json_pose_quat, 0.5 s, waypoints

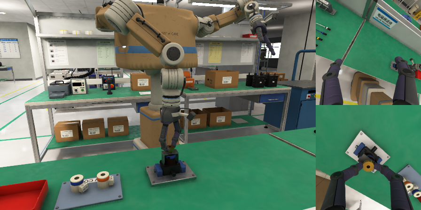R 431 -188 111, 0 -1 -100, 42 -91 1, 23, tips 0 -20 145, 0 19 146. L 370 371 455, 60 -21 -77, 16 -91 37, 126, tips 0 75 146, 0 -74 147. Base. Camera 955 -515 419, -85 46 -25, 47 88 0
{"right": {"position": [0.431, -0.188, 0.111], "rotation": [0.004, 0.977, 0.213, 0.000], "gripper": 0.023, "thumb": [0.000, -0.020, 0.145], "index": [0.000, 0.019, 0.146]}, "left": {"position": [0.370, 0.371, 0.455], "rotation": [0.155, 0.931, 0.137, 0.301], "gripper": 0.126, "thumb": [0.000, 0.075, 0.146], "index": [0.000, -0.074, 0.147]}, "base": [0.000, 0.000, 0.000]}

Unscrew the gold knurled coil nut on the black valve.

{"right": {"position": [0.431, -0.188, 0.113], "rotation": [0.000, 0.990, 0.142, -0.001], "gripper": 0.032, "thumb": [0.000, -0.026, 0.145], "index": [0.000, 0.025, 0.146]}}
